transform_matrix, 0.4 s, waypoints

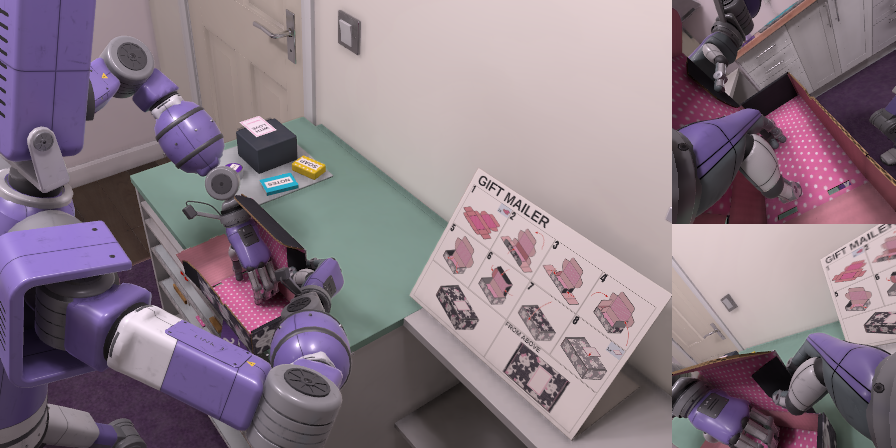R 477 -66 930, -1 89 -47, 100 3 4, 4, tips 15 31 123, 20 50 125, 5 50 127, -12 50 120. L 420 52 817, -4 0 -100, -5 100 0, 65, tips 15 -10 124, 21 -91 126, 5 -88 124, -13 -92 121. Base. Camera -14 -875 1817, 45 63 -64, 82 -57 1
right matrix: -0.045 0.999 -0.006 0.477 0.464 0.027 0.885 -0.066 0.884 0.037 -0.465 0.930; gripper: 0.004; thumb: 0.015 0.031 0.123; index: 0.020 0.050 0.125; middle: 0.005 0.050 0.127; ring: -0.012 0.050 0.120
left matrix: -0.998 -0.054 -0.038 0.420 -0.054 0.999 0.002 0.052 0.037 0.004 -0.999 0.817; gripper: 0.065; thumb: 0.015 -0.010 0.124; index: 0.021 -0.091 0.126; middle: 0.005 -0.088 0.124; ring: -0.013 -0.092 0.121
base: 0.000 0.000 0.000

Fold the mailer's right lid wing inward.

right matrix: -0.048 0.999 -0.015 0.470 0.464 0.035 0.885 -0.114 0.885 0.036 -0.465 0.934; gripper: 0.014; thumb: 0.015 0.023 0.123; index: 0.020 0.055 0.125; middle: 0.005 0.057 0.125; ring: -0.012 0.060 0.120
left matrix: -0.997 -0.056 -0.050 0.418 -0.055 0.998 -0.003 0.055 0.050 0.000 -0.999 0.803; gripper: 0.073; thumb: 0.015 -0.003 0.125; index: 0.021 -0.090 0.126; middle: 0.004 -0.091 0.125
